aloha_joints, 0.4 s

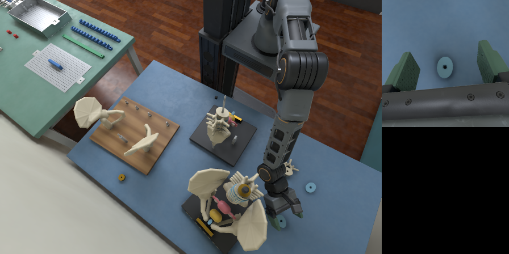R joints 57 79 72 139 36 13, 479 -514 86, 75 -45 -49, -44 -89 14, 87. Torso joints 582. Base. Camera 248 -677 868, -31 27 -91, 77 63 -7
[0.995, 1.375, 1.249, 2.427, 0.620, 0.222, 0.92, 0.582, 0.000, 0.000, 0.000]

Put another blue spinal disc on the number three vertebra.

[0.935, 1.460, 1.129, 2.720, 0.539, 0.235, 0.92, 0.583, 0.000, 0.000, 0.000]
